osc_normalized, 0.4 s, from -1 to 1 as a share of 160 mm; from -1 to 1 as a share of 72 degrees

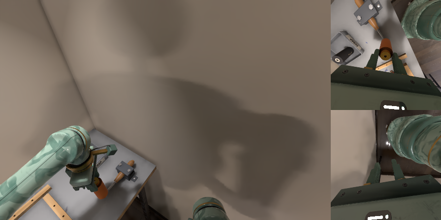R 213 -120 872, 1 0 -100, -94 34 -1, 33. L 367 209 989, 1 1 -100, -99 -12 -1, 37. Base. Camera 112 -7 1517, 74 -6 -66, -8 -100 0

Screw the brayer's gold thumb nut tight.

[0.000, 0.000, 0.000, 0.000, 0.000, 0.000, 0.41, 0.000, 0.001, 0.003, -0.007, 0.001, 0.221, 0.33, 0.000, 0.000, 0.000]
